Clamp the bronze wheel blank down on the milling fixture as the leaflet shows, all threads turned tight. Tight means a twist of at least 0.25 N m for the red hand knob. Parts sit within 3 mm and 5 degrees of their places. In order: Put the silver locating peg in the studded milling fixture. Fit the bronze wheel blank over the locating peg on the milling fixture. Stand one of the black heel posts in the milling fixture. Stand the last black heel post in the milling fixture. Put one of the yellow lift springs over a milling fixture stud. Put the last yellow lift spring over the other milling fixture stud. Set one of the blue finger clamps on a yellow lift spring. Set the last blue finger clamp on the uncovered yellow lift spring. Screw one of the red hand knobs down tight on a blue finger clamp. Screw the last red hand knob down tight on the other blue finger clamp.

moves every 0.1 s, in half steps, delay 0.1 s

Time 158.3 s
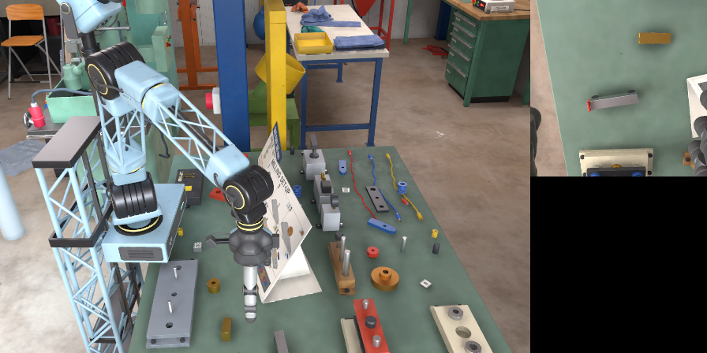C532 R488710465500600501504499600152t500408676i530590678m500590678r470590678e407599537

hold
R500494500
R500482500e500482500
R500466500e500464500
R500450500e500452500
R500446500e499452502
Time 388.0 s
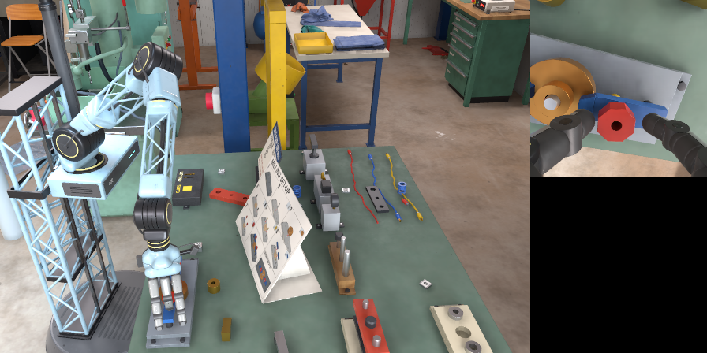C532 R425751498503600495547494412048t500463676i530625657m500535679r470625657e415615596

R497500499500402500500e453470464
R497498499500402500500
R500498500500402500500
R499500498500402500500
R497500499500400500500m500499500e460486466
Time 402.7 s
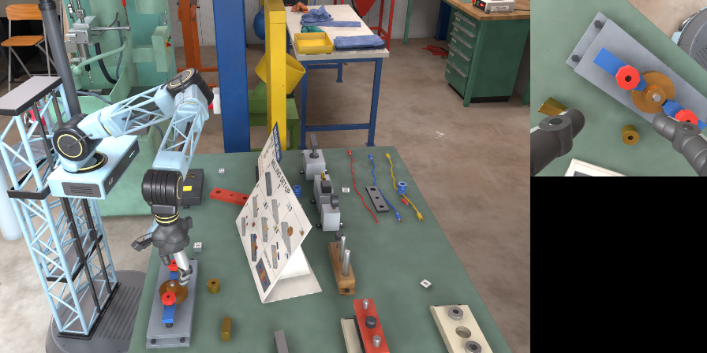C532 R433726497496600505440494580069t500453675i530624657m500545678r470624657e438642609

done
